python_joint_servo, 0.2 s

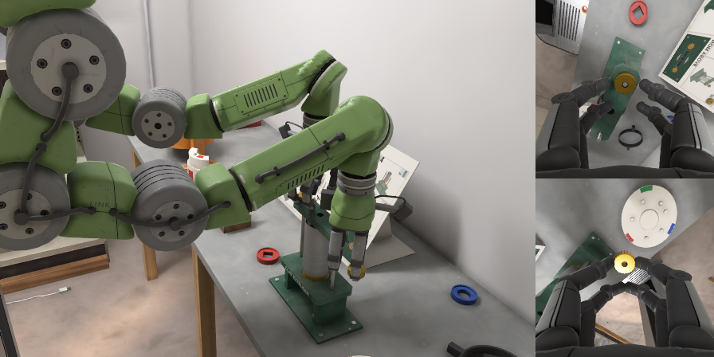R joints 3 -25 86 49 125 141 -104, 475 -222 231, 0 0 -100, -69 -72 0, 23, tips 19 -19 146, 18 20 147, -18 6 141, -18 -6 142. L joints -25 13 52 47 121 147 -13, 533 -18 245, -1 -1 -100, 93 36 -1, 37, tips 18 26 146, 18 -26 146, -18 -26 147, -18 26 147. Torso joints 813. Base. Camera 23 -776 756, 42 78 -46, 89 -46 2
right.servo_j([0.060, -0.434, 1.496, 0.850, 2.186, 2.459, -1.818])
right.gripper.move(0.023)
right.move_thumb(0.019, -0.019, 0.146)
right.move_index(0.018, 0.020, 0.147)
right.move_middle(-0.018, 0.006, 0.141)
right.move_ring(-0.018, -0.006, 0.142)
left.servo_j([-0.440, 0.221, 0.913, 0.822, 2.112, 2.571, -0.233])
left.gripper.move(0.037)
left.move_thumb(0.018, 0.026, 0.146)
left.move_index(0.018, -0.026, 0.146)
left.move_middle(-0.018, -0.026, 0.147)
left.move_ring(-0.018, 0.026, 0.147)
torso.move(0.813)
base.move(0.000, 0.000, 0.000)

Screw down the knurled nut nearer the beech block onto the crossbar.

right.servo_j([0.060, -0.435, 1.497, 0.850, 2.186, 2.460, -1.818])
right.gripper.move(0.008)
right.move_thumb(0.019, -0.002, 0.139)
right.move_index(0.017, -0.006, 0.136)
right.move_middle(-0.018, -0.004, 0.137)
right.move_ring(-0.018, 0.003, 0.138)
left.servo_j([-0.424, 0.271, 0.802, 0.913, 2.067, 2.627, 0.199])
left.move_thumb(0.019, 0.027, 0.146)
left.move_ring(-0.018, 0.025, 0.147)
